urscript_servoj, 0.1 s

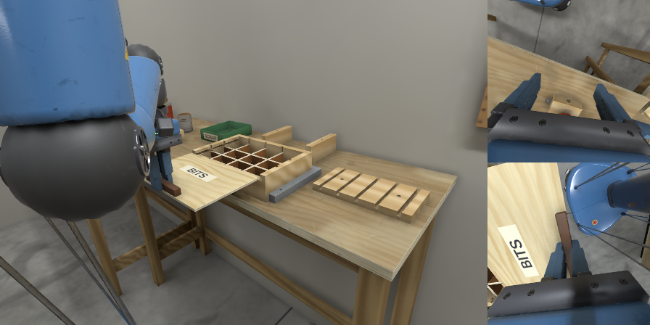R joints -44 -17 123 0 -106 -35, 255 -48 927, 0 0 -100, -98 20 0, 14. L joints 18 11 104 0 -114 -18, 468 344 981, 0 0 -100, 0 100 0, 94. Torso joints 793. Base. Camera -67 -489 1172, 75 54 -38, 56 -83 -6
servoj([-0.7617, -0.3034, 2.1502, 0.0019, -1.8495, -0.6106]) # right
rq_move(216) # right
servoj([0.3200, 0.1867, 1.8118, -0.0002, -1.9981, -0.3201]) # left
rq_move(0) # left
set_torso([0.793])
set_base([0.000, 0.000, 0.0000])

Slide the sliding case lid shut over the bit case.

servoj([-0.7640, -0.3074, 2.1365, -0.0009, -1.8287, -0.6083]) # right
rq_move(254) # right
servoj([0.3202, 0.1860, 1.8128, -0.0002, -1.9983, -0.3202]) # left
